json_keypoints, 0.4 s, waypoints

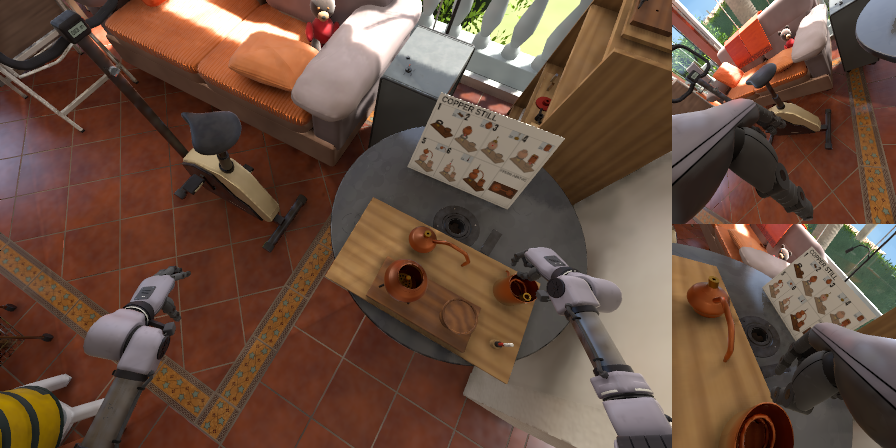R 376 -556 932, 0 0 -100, 100 6 0, 7, tips 15 30 124, 22 62 126, 5 43 74, -11 40 66, -27 38 59. L 340 411 985, 0 0 -100, -100 0 0, 96, tips 15 12 123, 26 -105 124, 5 -106 125, -16 -106 122, -40 -102 103. Base. Camera 216 -3 1777, 36 -2 -93, -5 -100 0
{"right": {"points": [375.7, -555.7, 1051.7, 362.3, -556.6, 931.7, 389.1, -555.0, 931.7], "thumb": [14.7, 30.5, 124.0], "index": [21.7, 61.6, 125.6], "middle": [5.0, 43.1, 74.1], "ring": [-11.3, 40.4, 65.8], "little": [-27.1, 37.9, 59.4]}, "left": {"points": [339.9, 410.8, 1105.3, 281.8, 411.0, 985.3, 397.8, 411.0, 985.2], "thumb": [15.0, 12.0, 123.1], "index": [25.9, -105.4, 124.4], "middle": [5.0, -106.2, 125.3], "ring": [-16.1, -106.3, 121.7], "little": [-39.7, -102.0, 103.2]}, "base": [0.0, 0.0, 0.000]}

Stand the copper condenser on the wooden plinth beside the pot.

{"right": {"points": [376.0, -555.5, 1051.6, 362.5, -556.5, 931.6, 389.4, -554.9, 931.6], "thumb": [14.6, 30.1, 123.9], "index": [21.3, 61.7, 125.6], "middle": [5.0, 43.1, 74.2], "ring": [-11.6, 39.9, 65.3], "little": [-27.4, 37.9, 59.5]}, "left": {"points": [339.6, 411.2, 1105.3, 281.6, 411.2, 985.3, 397.6, 411.2, 985.3]}, "base": [23.4, 5.2, -0.129]}
